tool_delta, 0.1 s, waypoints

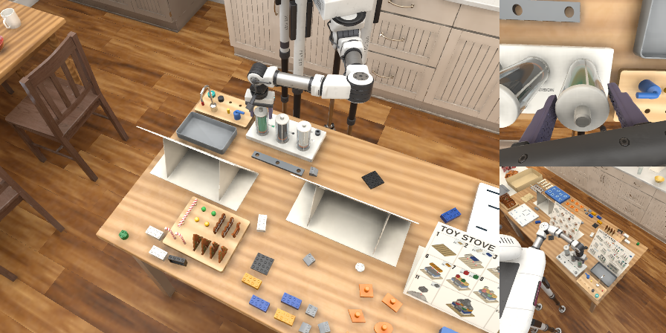R -51 1270 1122, 0 100 0, -98 0 22, 66. Base. Camera 2249, -6 82 56, 100 8 0

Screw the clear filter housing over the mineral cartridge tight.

R500500500500500442480 B501500500
